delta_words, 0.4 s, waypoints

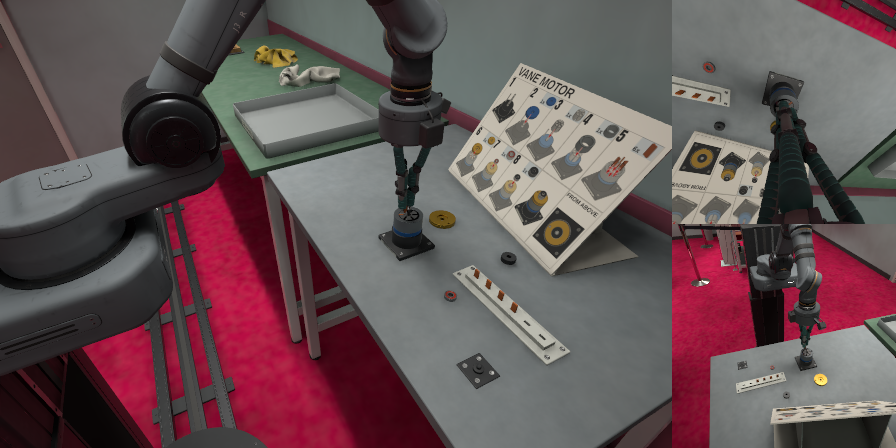R 112 415 620, 2 100 3, -100 2 8, 4. Base. Camera 535, -3 60 80, 100 5 0

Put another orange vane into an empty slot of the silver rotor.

R right 1 down 7 near 1 ccw 1 close 4 B500500500
